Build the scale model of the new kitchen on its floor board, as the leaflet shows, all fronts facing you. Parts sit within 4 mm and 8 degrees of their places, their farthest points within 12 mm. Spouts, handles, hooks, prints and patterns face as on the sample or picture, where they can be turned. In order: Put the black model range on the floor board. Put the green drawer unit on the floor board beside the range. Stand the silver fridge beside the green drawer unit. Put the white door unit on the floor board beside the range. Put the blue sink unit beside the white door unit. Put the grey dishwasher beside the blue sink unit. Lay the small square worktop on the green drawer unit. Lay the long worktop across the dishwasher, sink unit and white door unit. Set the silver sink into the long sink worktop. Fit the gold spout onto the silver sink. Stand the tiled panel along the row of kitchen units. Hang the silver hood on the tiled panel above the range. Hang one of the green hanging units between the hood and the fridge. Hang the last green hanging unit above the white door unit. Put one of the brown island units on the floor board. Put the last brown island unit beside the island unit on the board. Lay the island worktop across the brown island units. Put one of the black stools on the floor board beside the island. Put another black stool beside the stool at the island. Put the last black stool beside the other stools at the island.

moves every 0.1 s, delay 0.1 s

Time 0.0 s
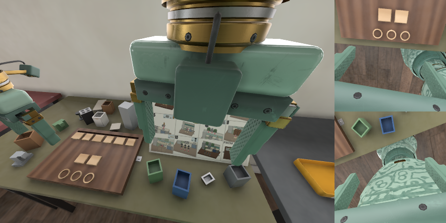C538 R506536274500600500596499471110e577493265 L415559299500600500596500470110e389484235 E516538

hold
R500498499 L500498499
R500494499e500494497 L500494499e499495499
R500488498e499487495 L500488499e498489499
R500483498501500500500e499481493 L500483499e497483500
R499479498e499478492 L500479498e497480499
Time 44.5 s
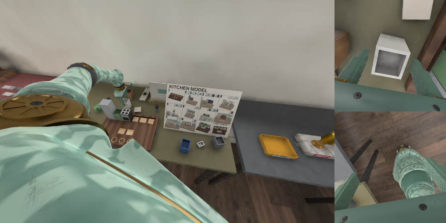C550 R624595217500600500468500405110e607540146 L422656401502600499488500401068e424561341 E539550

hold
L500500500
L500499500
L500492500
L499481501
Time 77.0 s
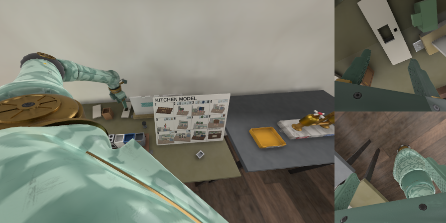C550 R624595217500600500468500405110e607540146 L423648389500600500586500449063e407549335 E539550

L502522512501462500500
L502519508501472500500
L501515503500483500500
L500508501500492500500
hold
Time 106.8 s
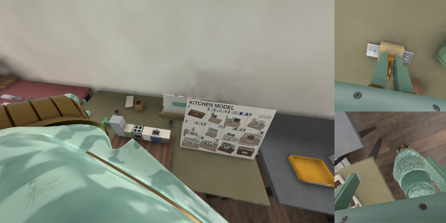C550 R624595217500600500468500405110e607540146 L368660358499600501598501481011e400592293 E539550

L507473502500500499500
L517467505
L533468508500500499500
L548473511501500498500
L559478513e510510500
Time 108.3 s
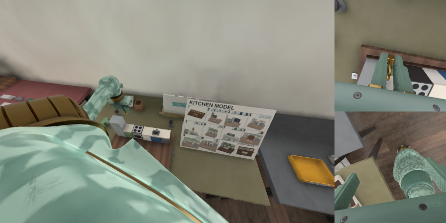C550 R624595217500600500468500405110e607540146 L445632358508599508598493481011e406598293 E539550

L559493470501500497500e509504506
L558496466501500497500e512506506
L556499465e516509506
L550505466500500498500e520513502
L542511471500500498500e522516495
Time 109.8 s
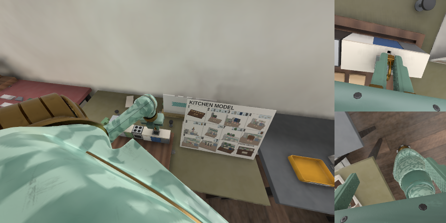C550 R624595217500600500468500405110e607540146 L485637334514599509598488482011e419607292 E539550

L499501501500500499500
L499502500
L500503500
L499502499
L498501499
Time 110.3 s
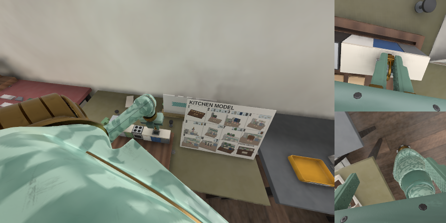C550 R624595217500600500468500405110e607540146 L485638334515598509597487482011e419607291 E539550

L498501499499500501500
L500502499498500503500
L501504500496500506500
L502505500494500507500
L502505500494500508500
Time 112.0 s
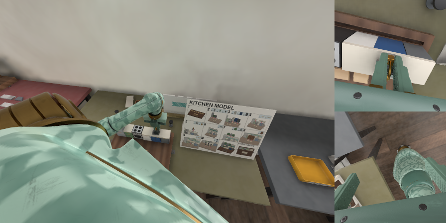C550 R624595217500600500468500405110e607540146 L485640334501600500598499482011e421603304 E539550

R504499494500503500500 L500500500500500500510
R510499487500507500500 L500500500500500500509
R519497475500517500500
R526496466500526500460 L500499500
R530496461500534500460 L500491500e494491511
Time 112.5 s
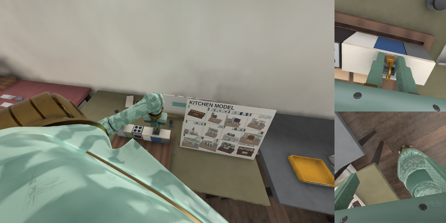C550 R631594208500600500447500415099e603542141 L485640334501600500598499482020e421603304 E539550

R531496460500539500460 L499480500e488480524
R531497460499541500460 L496464504
R531498460499541500460e491507492 L492450508
R530500462499536499487e493507494 L484444514
R528502464499531499500 L476442519
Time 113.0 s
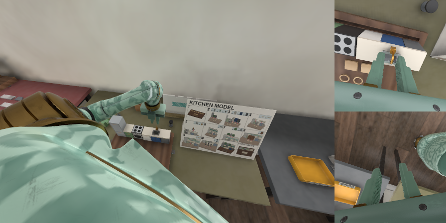C550 R647593187499600500405500470028e596545135 L482620337500600500598500482020e413585321 E539550

R520505473499521499500 L470445524e472446518
R512506484500511499500 L466450527e473452507
R506504493 L466458527e476461500
R502501498500501500500 L469468523e480467497
R500500501 L478481516e487477497
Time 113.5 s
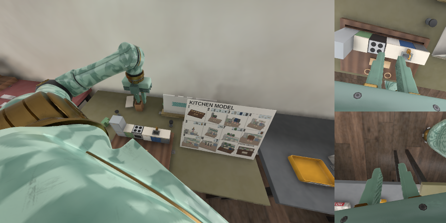C550 R654595179500600501400500491028e596546135 L465596350501600500598499482020e400562325 E539550

L488492509500499501500e493488498
L495498504e497495499
hold
L499500500
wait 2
B500502507
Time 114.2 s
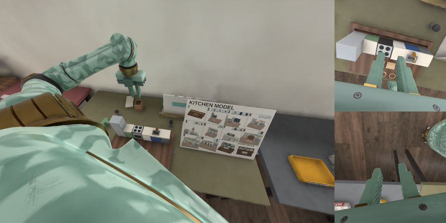C550 R654595179500600500400500491028e596546135 L462594353500600500598500483020e398559325 E539550

B499505519
B498508532
B497512544
B496515555
B496517564
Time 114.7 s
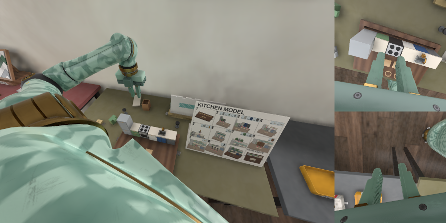C550 R654595179500600500400500491028e596546135 L462594353500600500598500483020e398559325 E539550

B495518571
B495519575
B494520578
B495521578
B495520573
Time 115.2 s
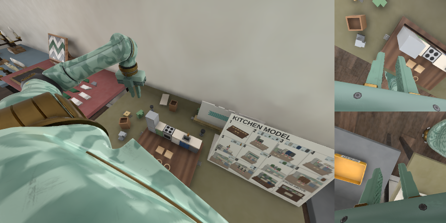C550 R654595179500600500400500491028e596546135 L462594353500600500598500483020e398559324 E539550

B495518568
B496515561
B497513551
B498510539
B498507527
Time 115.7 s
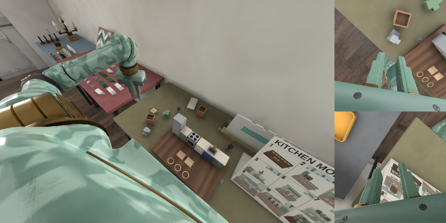C550 R654595179500600500400500491028e597546136 L462594353500600500598500483020e397559324 E539550

B499504513
B500502507
B502503514
B504506527
B505510540
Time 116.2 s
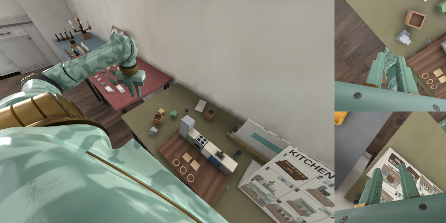C550 R653596179500600501400500491028e597546137 L462594353500600500598500483020e397559325 E539550

B506513552
B506515561
B507517568
B507519574
B508519578
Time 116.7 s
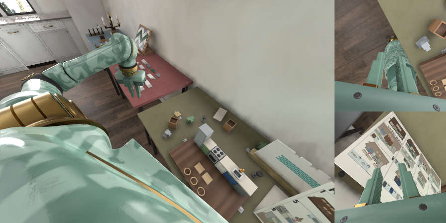C550 R654595179500600501400500491028e596546135 L462594353500600500598500483020e398559325 E539550

L499500501 B508519579
B508519575
B507518572
B507516564
B506514557
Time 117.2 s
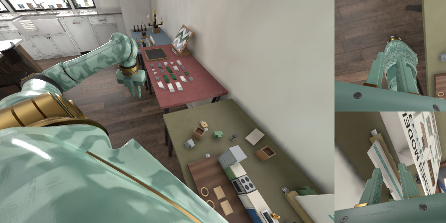C550 R654595179500600500400500491028e596546135 L462594353500600500598500483020e399559324 E539550

B505511546
B504508535
B502505521
B501502508
hold
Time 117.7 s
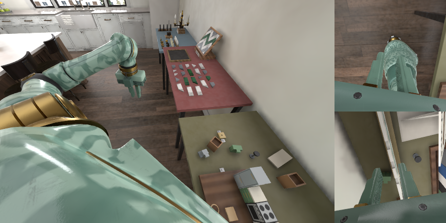C550 R654595179500600500400500491028e596546134 L462594353500600500598500483020e399559324 E539550

hold
hold
hold
hold
hold
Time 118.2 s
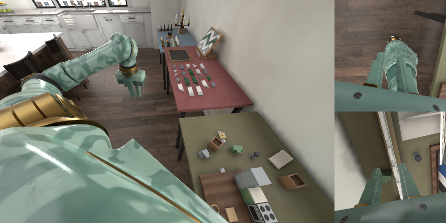C550 R654595179500600500400500491028e596546135 L462594353500600500598500483020e399559325 E539550

R500501500
R499507502
R498516503
R498531503
R498541502
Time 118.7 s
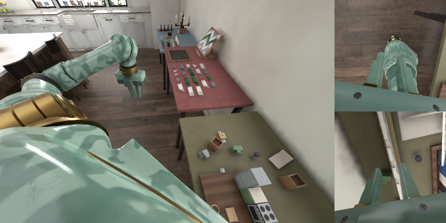C550 R653600180500600500400500491028e596547135 L462594353500600500598500483020e399559325 E539550

R499537501e500506501
R500524500
R500512500
hold
hold
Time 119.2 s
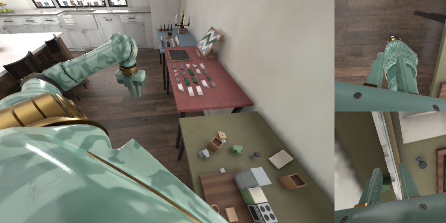C550 R653614180499600500400500491028e597548135 L462594353500600500598500483020e398558325 E539550

hold
R501509500
R501517501500499500500
R501522501
R501524500e506494505
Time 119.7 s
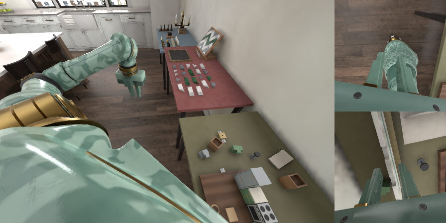C550 R653622180499600500401499490028e598548137 L462594353500600500598500483020e398558325 E539550

R500520500e505492504
R500513500e505494504
R500507500
hold
hold
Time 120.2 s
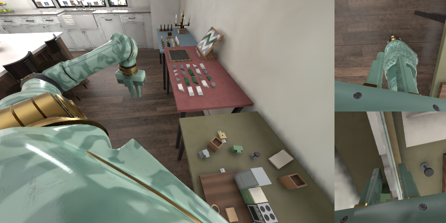C550 R653627181499600500401499490028e600545138 L462594353500600500598500483020e398558325 E539550

R500499499500500500472
hold
hold
hold
R499498500
R500491500
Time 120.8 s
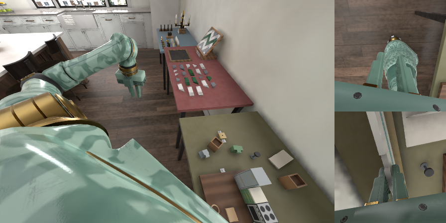C550 R653627180499600500401500490008e600545138 L462594353500600500598500483020e398558325 E539550

R500482502
R499473508
R498468516
R496471531
R494479545501500501500
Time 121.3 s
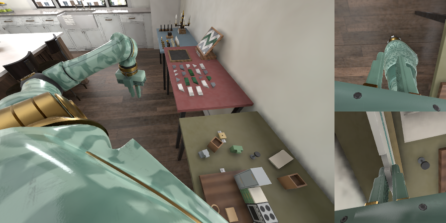C550 R653615185499600500400499490008e601544139 L462594353500600500598500483020e398558325 E539550

R492485553
R489490553500500501500
R483494552500500502500
R477496550
R470498545
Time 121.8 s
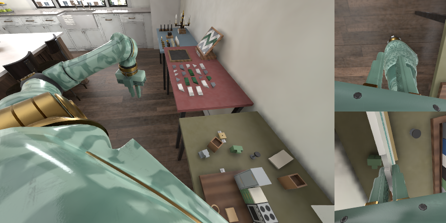C550 R646610212497600500400497491008e612539153 L462594353500600500598500483020e398558325 E539550

R464499540500499501500
R457501534500499502500
R453502529501500502500
R450505522501500502500e506498513
R449508517500500502500e506498515
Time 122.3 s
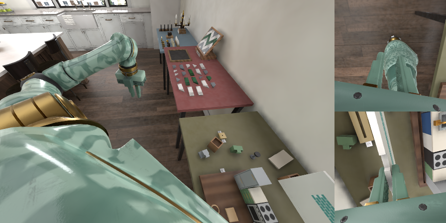C550 R626611231495600501401495491008e617538162 L462594353500600500598500483020e398558325 E539550

R450514514e507499518
R455518511500500502500e506505518
R470519507e505505514
R485517502e503504510
R495510500e501504504
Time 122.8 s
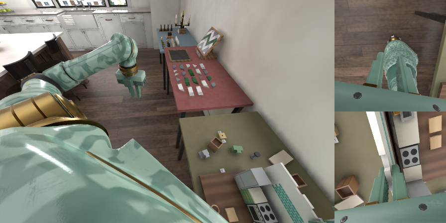C550 R604621238492600501401492491008e620539171 L462594353500600500598500483020e398558324 E539550

hold
hold
hold
E493500
E472500
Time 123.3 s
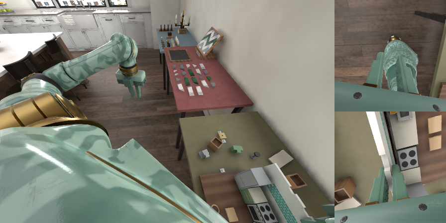C550 R604622238492600501401492490008e620540171 L462594353500600500599500483020e398559324 E539550

E441500
E407500
E378500
E358500
E352500
